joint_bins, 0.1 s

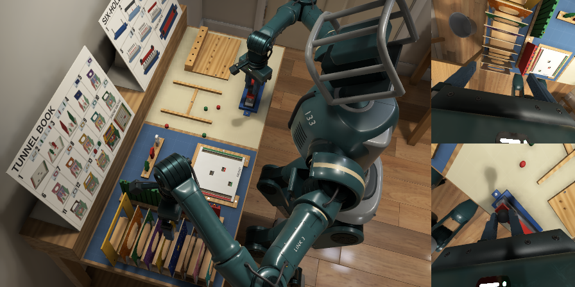R joints 67 61 -65 138 -94 101 -165, 307 -213 911, 0 1 -100, 85 -52 -1, 24. L joints 111 72 -82 105 -75 115 -143, 384 372 1084, -1 0 -100, 0 -100 0, 110. Torso joints 345. Base. Camera 223 770 2067, 11 -53 -84, -97 -26 4

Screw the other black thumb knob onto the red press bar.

126 128 127 128 126 127 128 0 128 128 128 128 128 128 128 255 128 128 128 128
